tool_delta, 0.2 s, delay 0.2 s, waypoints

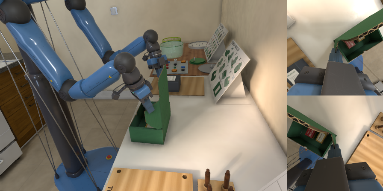R -22 422 677, 30 94 14, 46 -2 -89, 2. L 52 420 942, 18 95 -27, -85 2 -52, 2. Base. Camera 1426, -5 47 88, 99 11 0

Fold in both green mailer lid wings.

R501478501483502547498 L501522502516502452498 B501500500
